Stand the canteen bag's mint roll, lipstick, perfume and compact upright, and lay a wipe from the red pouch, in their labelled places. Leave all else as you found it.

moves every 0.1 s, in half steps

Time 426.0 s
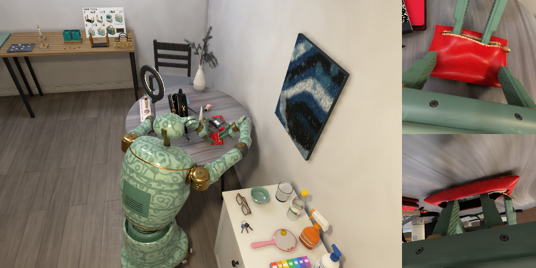C541 R549819602430572505493500400032e572775529 L540817599577563502503499400093e428798613

R513504502
R511512502
R507516502499500498493
R507516502
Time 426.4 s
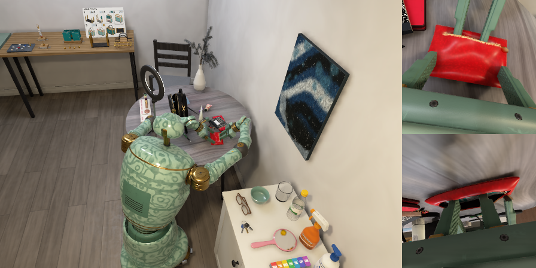C541 R549820602430571505493500400029e572775529 L540817599577563502503500400093e428798613

R507518502499502498490
hold
R506518500499500496493 L498522501
hold
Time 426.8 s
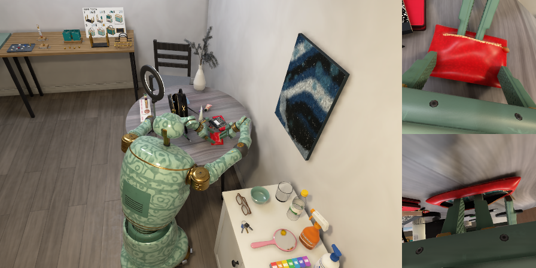C541 R549820602430571505493501400016e572775529 L540817599577563502503500400093e428798613

hold
hold
R502504499497498497500
R495490498497492497492 L498522501500498506490
R486480497499488498492
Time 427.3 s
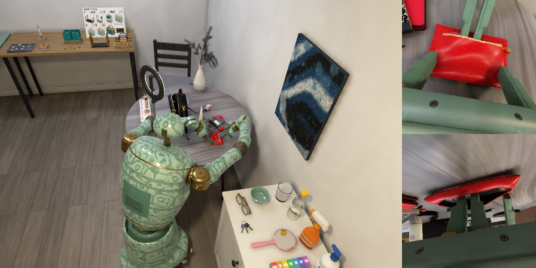C541 R548818602430572502497500400005e571775530 L540817599577563502503499400085e428798613

R480476497499488498500
R480474497499490498495
R485472499
R494482500500498500500
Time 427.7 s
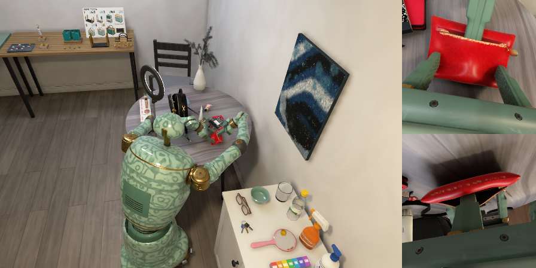C541 R545813601431573498502500400000e570771531 L540817599577563502503500400083e428798613

R498494501500498500500 L500522500500500506500
R496502501499498492500
R494506500500500483500 L498522501500500506512
R494508500501500478500
